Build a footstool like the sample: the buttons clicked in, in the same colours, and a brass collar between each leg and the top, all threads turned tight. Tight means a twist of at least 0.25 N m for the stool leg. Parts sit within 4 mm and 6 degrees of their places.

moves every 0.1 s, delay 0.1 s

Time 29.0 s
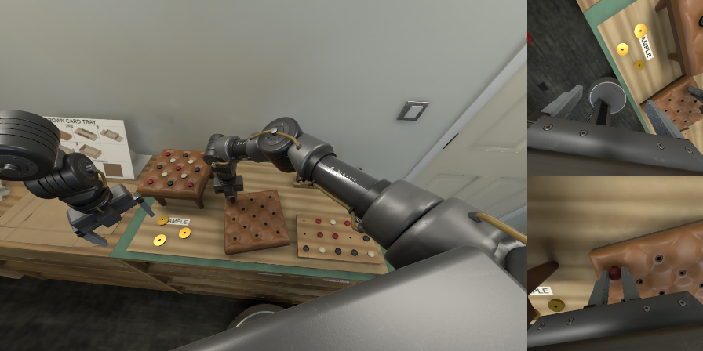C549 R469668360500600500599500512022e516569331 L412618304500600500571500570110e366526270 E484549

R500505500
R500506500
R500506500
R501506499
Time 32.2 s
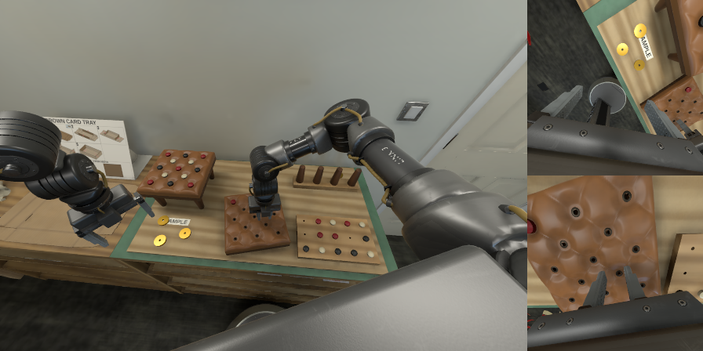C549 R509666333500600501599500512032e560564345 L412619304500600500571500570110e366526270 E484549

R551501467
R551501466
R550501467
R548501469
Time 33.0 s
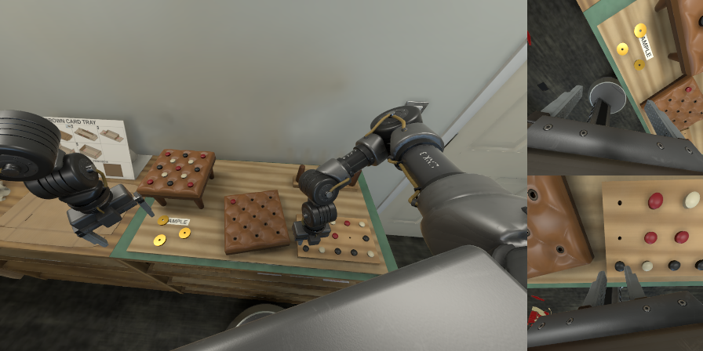C549 R543668311500600500599500513032e587569342 L411618304500600500571500570110e366526270 E484549

R504505498
R500502500
hold
hold
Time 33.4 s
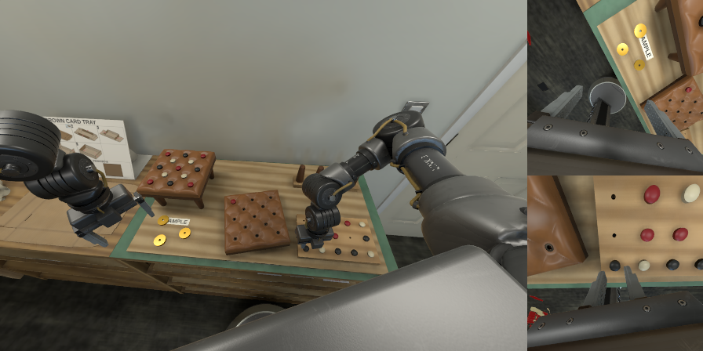C549 R544669311500600500599500512032e588570341 L411619304500600500571500570110e366526270 E484549

hold
R500511500
R500520501
R501523500
R501516501
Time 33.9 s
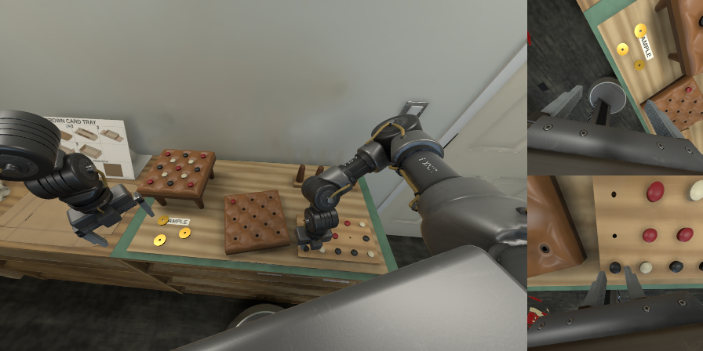C549 R544674311500600500599500512032e589575340 L412619304500600500571500570110e366526270 E484549

R501509500
hold
hold
R499500499500500500468
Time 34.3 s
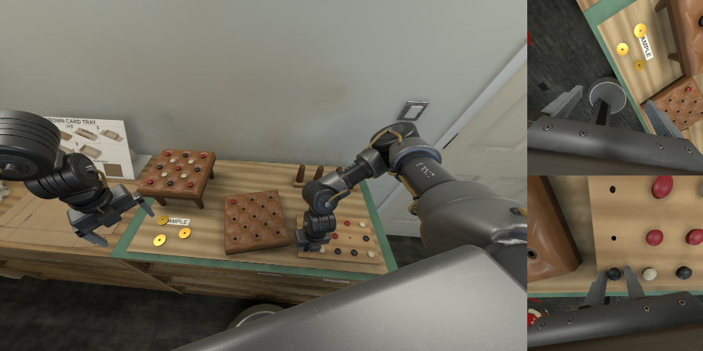C549 R544677311500600500599500513032e589576339 L411619304500600500571500570110e366526270 E484549

hold
hold
hold
hold
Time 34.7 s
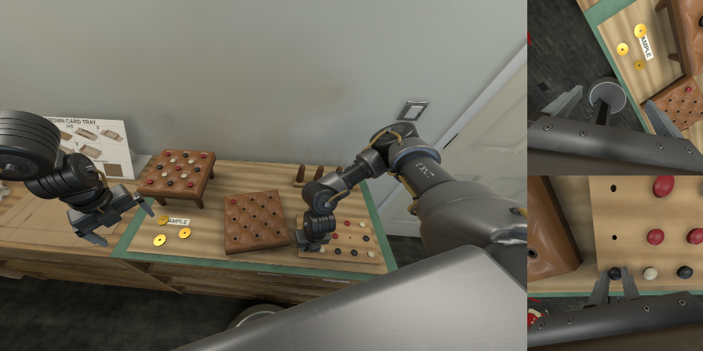C549 R544677311500600500599500513022e589577339 L411619304500600500571500570110e366526270 E484549

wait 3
R500484500
R497467501
R485459506e483464513
R472463511
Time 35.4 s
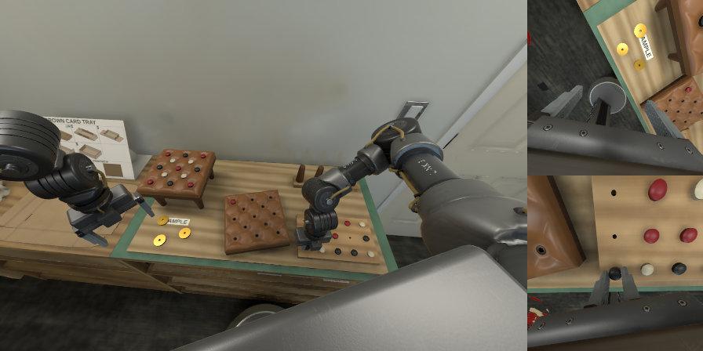C549 R543669311500600500599500512022e587569341 L411619304500600500571500570110e366526270 E484549

R458475517
R450489519
R446498521
R446499521
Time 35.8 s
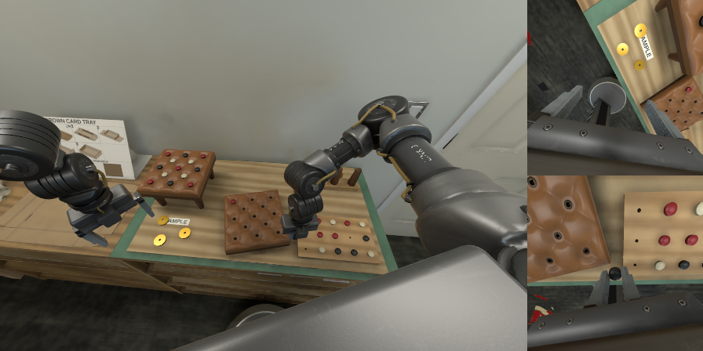C549 R526661318501600500599499513022e569562345 L412619304500600500571500570110e367526270 E484549

R446499522
R446499521
R447499520e457496496
R446499520
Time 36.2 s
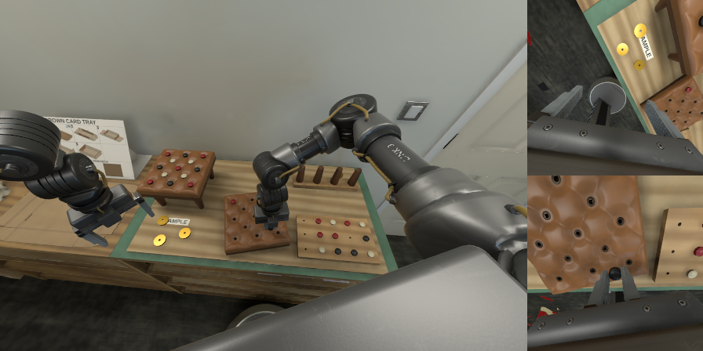C549 R504661326501600500599499513022e551562344 L411618304500600500571500570110e366526270 E484549

R446499522
R447500521
R452499519
R457500516
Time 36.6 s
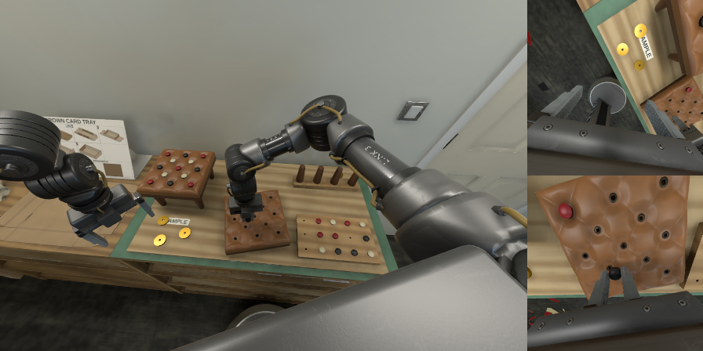C549 R483660335501600500599499513022e533562340 L412619304500600500571500570110e366526270 E484549

R471507511
R484513506
R495512504
R499506502
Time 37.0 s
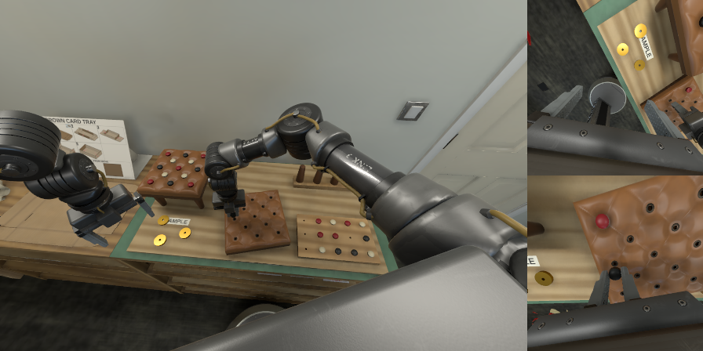C549 R472663339501600500599499513022e525565336 L412619304500600500571500570110e367526270 E484549

R501502501
R501501499
hold
hold
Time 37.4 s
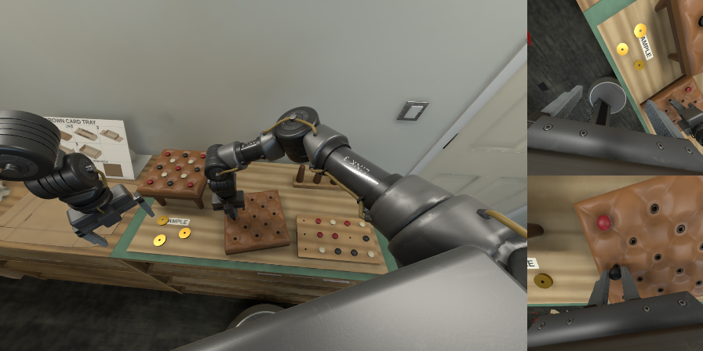C549 R472665339500600500599500513022e525565336 L411619304500600500571500570110e366526270 E484549

hold
hold
R500501501
R500503501
R500505500
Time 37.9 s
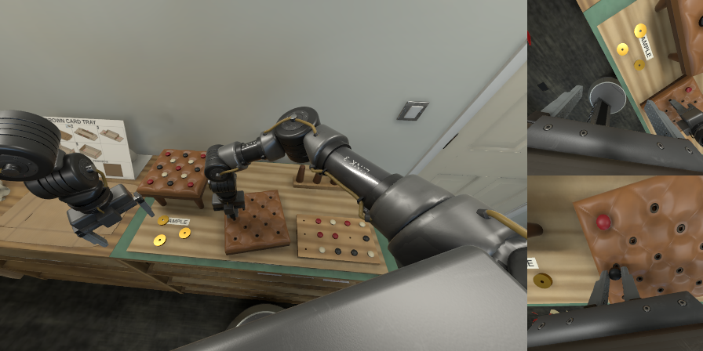C549 R472665339500600500599500512022e525565336 L411619304500600500571500570110e366526270 E484549

R500506499
R500507500
R500507500
R501507500
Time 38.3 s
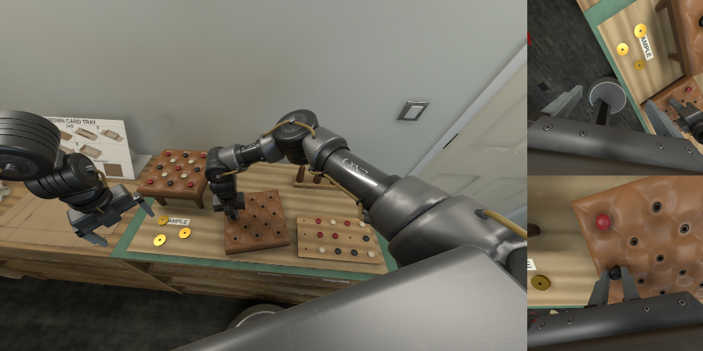C549 R472667339500600500599500513022e525567336 L411619304500600500571500570110e366526270 E484549

R501509500
R501512500
R501514500499500500500
R500500501
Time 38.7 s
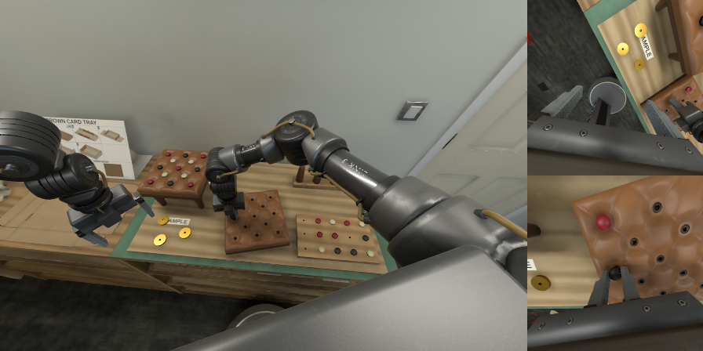C549 R472667340500600501599500512022e524568336 L411619304500600500571500570110e366526271 E484549

hold
R499498501
hold
hold
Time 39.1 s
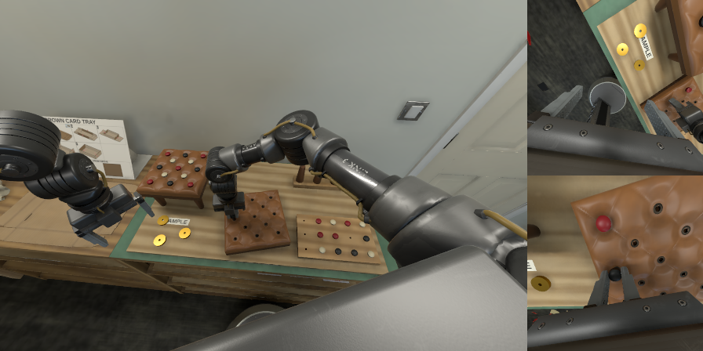C549 R472667339500600500599500513022e525567335 L412619303500600500571500570110e366526270 E484549

hold
R501497499
R501494500
R501492500
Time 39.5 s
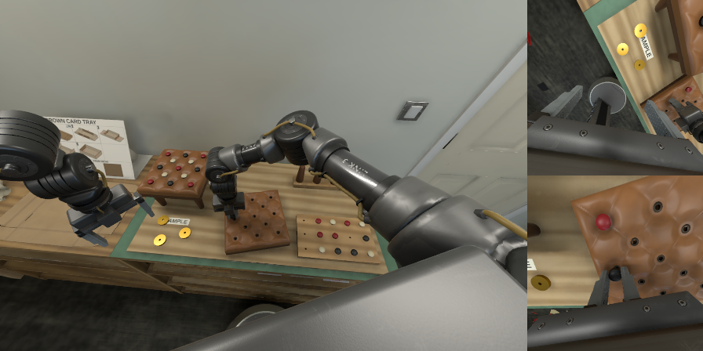C549 R472666339500600500599500513022e525566336 L411618304500600500571500570110e366526270 E484549

R500493500
R500495499
hold
hold
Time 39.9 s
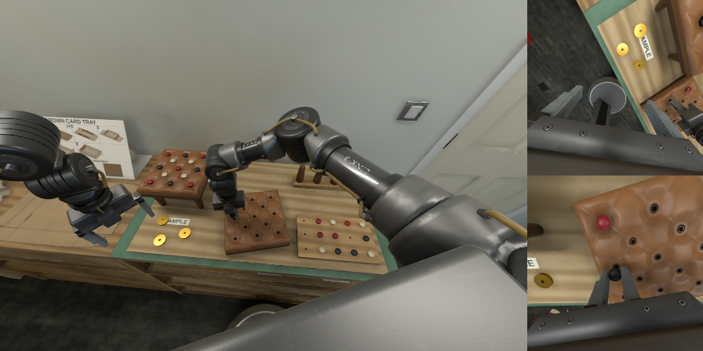C549 R472664339500600500599500513022e526565337 L411619304500600500571500570110e366526270 E484549

R500500501
hold
hold
hold
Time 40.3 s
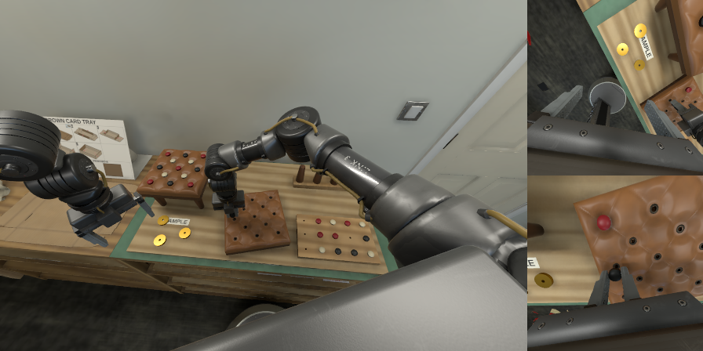C549 R472664339500600500599500513022e526565336 L411619304500600500571500570110e366526270 E484549

R501501500
R501503501
R502505501
R501505501
R501506500
